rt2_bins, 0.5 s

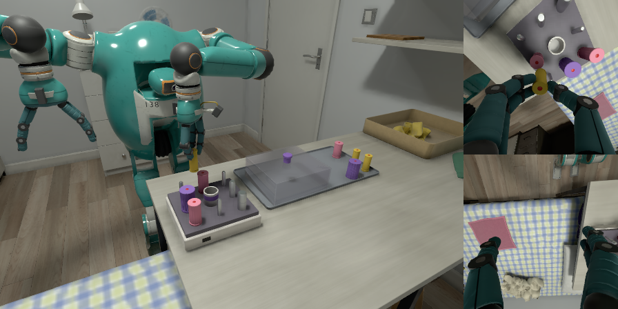R 377 -310 1034, 0 0 -100, 0 100 0, 126, tips 0 -75 146, 12 74 147, -12 74 147. L 473 -6 981, 0 0 -100, 79 -62 0, 15, tips 0 17 145, 12 -15 146, -12 -15 147. Base. Camera 1099 -186 1310, -80 38 -46, 43 91 0

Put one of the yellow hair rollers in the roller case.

0 128 128 128 128 128 128 0 128 128 128 128 128 128 128 128 128 133 100 116 128 128 128 254 128 128 128 128 128 128 128 128 128 128 128 128
